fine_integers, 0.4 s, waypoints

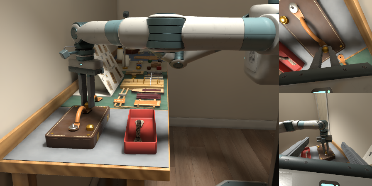R 711 -16 283, 24 97 -7, 93 -25 -26, 128. L 755 223 65, 0 0 -100, 89 -45 0, 24. Base. Camera 456 1162 398, 11 -95 -29, -99 -11 0
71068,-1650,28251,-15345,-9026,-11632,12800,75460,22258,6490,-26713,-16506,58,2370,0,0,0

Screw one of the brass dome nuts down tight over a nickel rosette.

71065,-1628,28253,-15347,-9035,-11635,12800,75516,22320,6484,-31465,18,-58,1161,15,4,3
